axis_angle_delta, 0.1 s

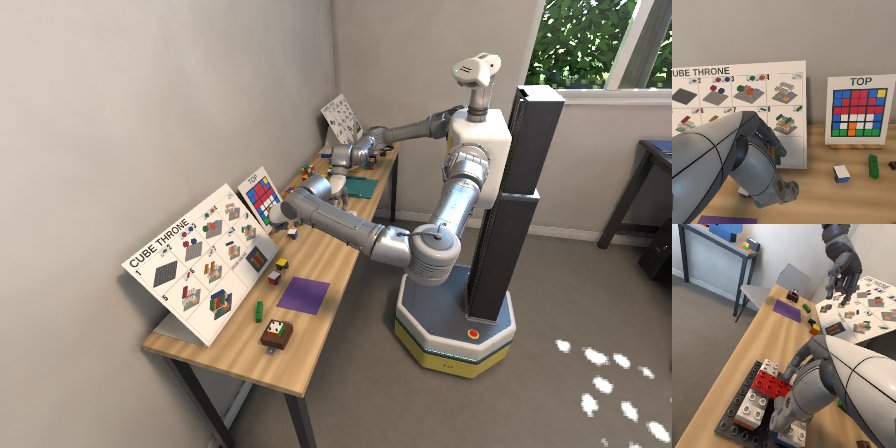R 499 174 58, -14 3 -99, 21 98 0, 15, tips 16 29 122, 18 73 124, 7 48 68, -11 47 60. L 600 431 163, 16 -47 -87, -94 -34 1, 25, tips 14 -22 134, 16 -79 136, 7 -47 80, -11 -43 71. Base. Camera 167 1149 711, 29 -77 -56, -95 -30 -7

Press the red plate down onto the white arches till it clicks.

right position: 0.0 0.0 1.3; gripper: 2.0; thumb: 0.0 -0.3 0.0; index: -0.1 0.2 0.0; middle: 0.0 -0.1 0.6; ring: 0.0 -0.3 0.6
left position: 0.0 0.0 0.0; thumb: 0.0 0.1 0.0; index: 0.0 0.0 0.0; middle: 0.0 0.0 0.0; ring: 0.0 0.0 0.0
base: 0.0 0.0 0.0
